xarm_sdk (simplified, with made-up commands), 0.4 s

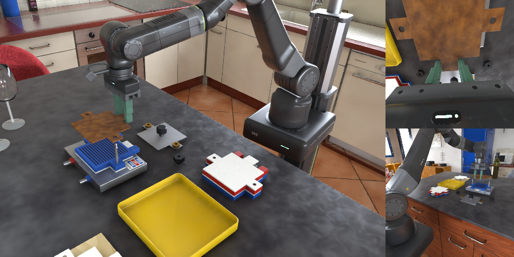R 642 -251 138, 0 0 -100, -13 -99 0, 35. Base. Camera 1164 431 628, -66 -54 -53, -65 76 4
arm.set_servo_cartesian([642.4, -251.2, 138.3, -179.7, -0.2, -7.3])
arm.set_gripper_position(272)
base.move(0.0, 0.0, 0.0)

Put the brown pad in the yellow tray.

arm.set_servo_cartesian([650.0, -182.8, 156.3, -179.7, -0.3, -7.3])
arm.set_gripper_position(245)
base.move(-0.1, -0.1, 0.0)
